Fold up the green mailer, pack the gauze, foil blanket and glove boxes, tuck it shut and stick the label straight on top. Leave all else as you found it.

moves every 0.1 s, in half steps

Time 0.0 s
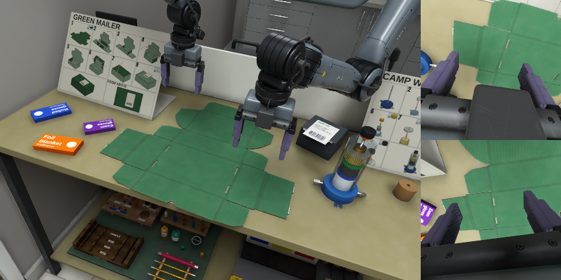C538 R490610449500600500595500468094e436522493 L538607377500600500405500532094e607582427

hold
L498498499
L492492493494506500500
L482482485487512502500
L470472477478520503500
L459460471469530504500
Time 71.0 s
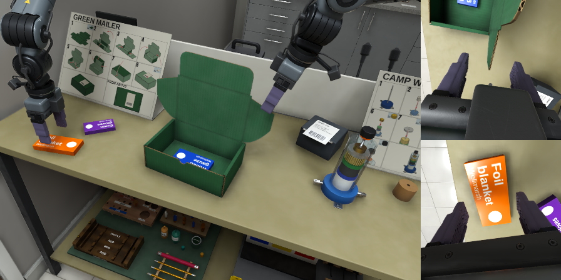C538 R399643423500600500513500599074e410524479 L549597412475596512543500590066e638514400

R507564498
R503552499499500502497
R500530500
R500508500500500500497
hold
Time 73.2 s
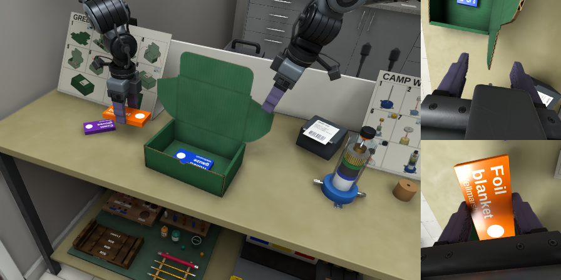C538 R454628432500600500529500596060e410523478 L549597413475596512543500590066e637514400

R616496457500510500500e550520401
R612498449500510500500e561520400
R613500447500510500500
R611500445500510500500
R608510448500510500500
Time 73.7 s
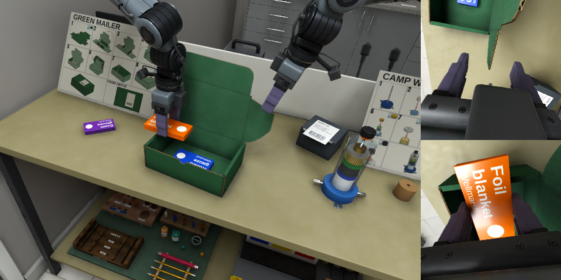C538 R486628419500600500538500592060e428529452 L549597412475596512543500590066e637514400

R598524453498508499500
R568554468498506499500e567534459
R533580484
R508580496
R500564500
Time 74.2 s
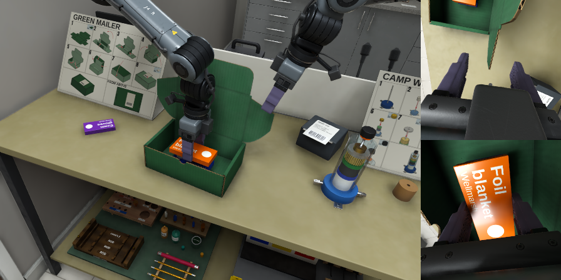C538 R502643412500600500542500591060e444539442 L549597412475596512543500590066e637514400

R496536501
hold
R498500499
hold
R500500500500500500510
R500500500500500500507
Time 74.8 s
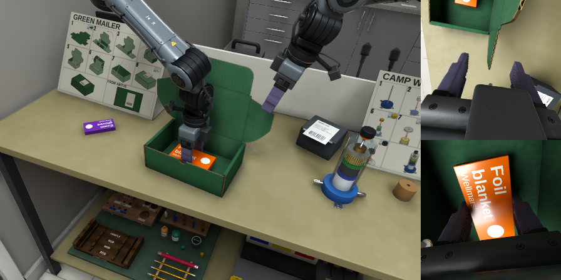C538 R501648412500600500542500591060e445542443 L549597412475596512543500590066e638514400

hold
hold
hold
hold
R500494500
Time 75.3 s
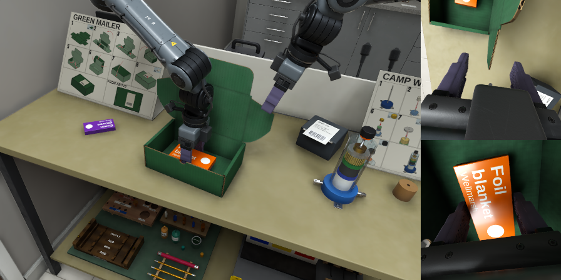C538 R501648412500600500542500591067e445542443 L549597412475596512543500590066e638514400

R500464500
R497430501
R485410506502496501500e469448498
R470408513502490501500e455440508
R437440530500482500500
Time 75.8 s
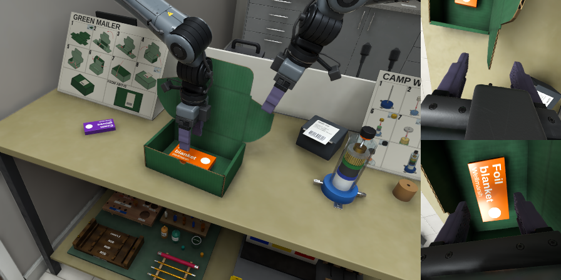C538 R498629413500600500539500592067e438531443 L549597412475596512543500590066e638514400

R409478545500474500500
R395498553502470501500
R396502552502468501500
R397504550500468500500
R396506552500468500500e438472591
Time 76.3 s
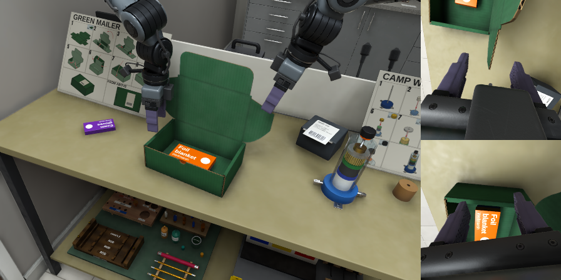C538 R471627426500600500512500599067e417525464 L549597412475596512543500590066e638514400

R394510553500468500500
R397514550500468500500
R399522550500468500500
R399528548500470500500
R399532550500470500500
